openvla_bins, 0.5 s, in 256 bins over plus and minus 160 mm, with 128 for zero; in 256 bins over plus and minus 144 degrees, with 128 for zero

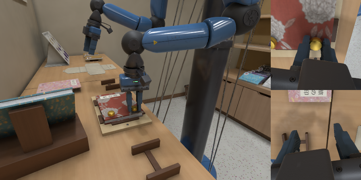R -250 -212 799, -29 91 28, -58 -40 71, 66. L -4 61 544, 0 92 40, 98 -9 19, 24. Base. Camera 323, 0 -92 -40

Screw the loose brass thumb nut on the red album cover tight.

128 128 128 128 128 128 179 128 128 128 128 178 150 45 128 128 128
